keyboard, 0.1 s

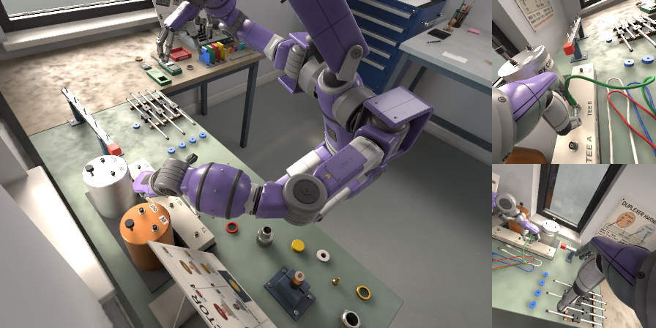R -148 406 816, 8 99 -11, -82 0 -58, 96, tips 15 -12 123, 21 106 124, 4 106 125, -13 107 122. L -188 679 493, 8 98 19, 93 0 -37, 1, tips 19 -35 107, 18 -58 109, 7 -45 63, -10 -43 56. Base. Camera 720, 8 73 68, 99 -11 0

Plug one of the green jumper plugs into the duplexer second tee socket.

L> w1 e4 x1
